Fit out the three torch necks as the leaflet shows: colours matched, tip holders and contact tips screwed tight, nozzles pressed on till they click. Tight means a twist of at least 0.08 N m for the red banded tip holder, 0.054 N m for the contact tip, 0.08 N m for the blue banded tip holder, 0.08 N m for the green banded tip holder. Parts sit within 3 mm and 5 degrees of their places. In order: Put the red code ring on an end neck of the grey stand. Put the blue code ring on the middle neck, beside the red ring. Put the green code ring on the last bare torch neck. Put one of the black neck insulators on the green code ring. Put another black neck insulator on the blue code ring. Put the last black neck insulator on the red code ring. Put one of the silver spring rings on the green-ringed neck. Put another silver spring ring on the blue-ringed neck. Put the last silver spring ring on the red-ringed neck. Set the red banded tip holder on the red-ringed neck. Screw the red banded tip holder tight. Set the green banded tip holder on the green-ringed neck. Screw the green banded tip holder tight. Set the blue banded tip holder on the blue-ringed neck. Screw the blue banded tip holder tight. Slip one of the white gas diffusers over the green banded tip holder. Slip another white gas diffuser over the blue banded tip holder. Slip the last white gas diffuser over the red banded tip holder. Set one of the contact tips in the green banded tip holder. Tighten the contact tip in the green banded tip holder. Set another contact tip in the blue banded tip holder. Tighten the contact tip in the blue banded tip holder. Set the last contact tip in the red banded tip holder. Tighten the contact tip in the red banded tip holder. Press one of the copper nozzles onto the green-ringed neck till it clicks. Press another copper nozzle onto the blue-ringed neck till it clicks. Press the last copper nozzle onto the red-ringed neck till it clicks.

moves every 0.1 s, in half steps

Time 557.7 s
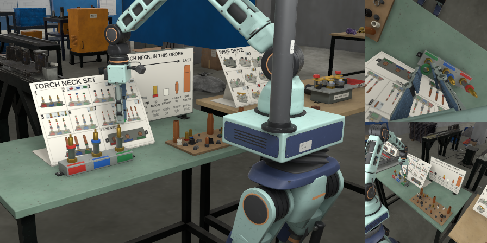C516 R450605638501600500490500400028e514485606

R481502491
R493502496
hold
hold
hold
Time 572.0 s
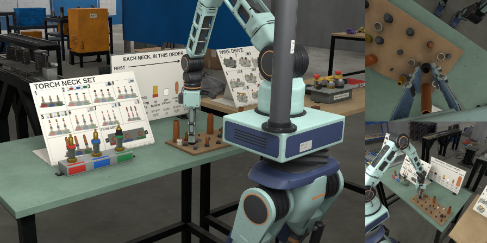C516 R511634674500600500491500400024e534489636

hold
hold
hold
hold
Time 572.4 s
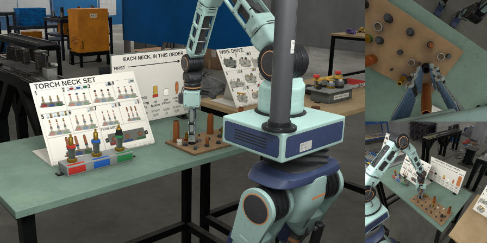C516 R511634674500600500491500400019e534489636

hold
hold
R500488500
R498472499
R488454493500504500500
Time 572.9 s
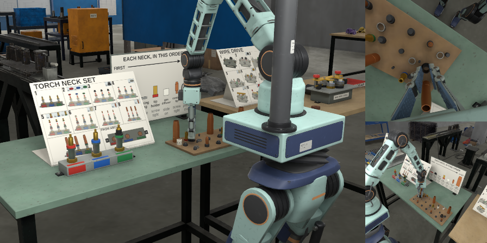C516 R511630674500600500491500400019e535487634

R474442483500512500500
R445436464499518498500
R420436449499522498500
R403440439499524498500
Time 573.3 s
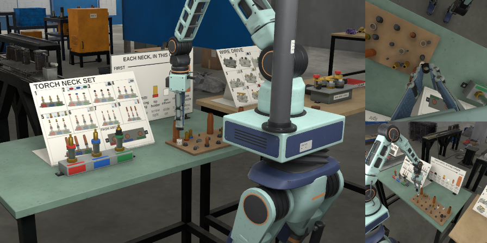C516 R498616666500600500477501403019e533480623

R400450436500524500500
R395456435498524501500
R393462434498524501500e461502447
R395470433500524500500e458508450
